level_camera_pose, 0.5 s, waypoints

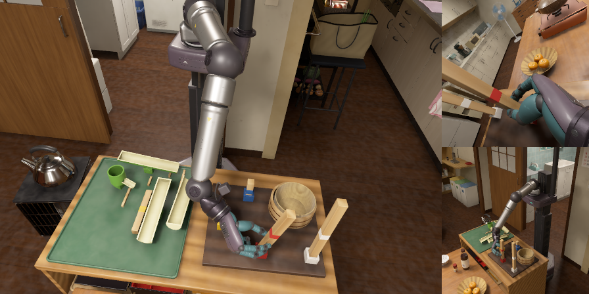R 153 736 378, 93 36 -1, -10 23 -97, 16, tips 14 23 124, 20 53 125, 8 55 126, -10 42 56, -22 42 51. Base. Camera 853, 3 70 71, 100 -4 0
R538684344593536499490523403016t500500500i500500500m500500500r500500500l500500500 B500500500

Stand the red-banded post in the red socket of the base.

R539687344593537500490524403001t502535487i499482491m497484492
